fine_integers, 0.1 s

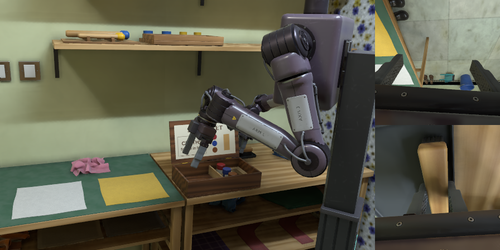R 453 -491 44, 16 19 -97, -76 65 0, 31. L 334 241 254, 28 27 -92, -69 72 0, 110. Base. Camera -199 1181 662, 49 -83 -27, -86 -51 4
45326,-49100,4376,-12162,26412,1517,3132,33404,24138,25382,-10335,25689,2054,11000,0,0,0

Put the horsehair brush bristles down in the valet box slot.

45290,-49160,4360,-12196,26432,1508,2644,33429,24177,25366,-10342,25691,2050,11000,-1,9,2
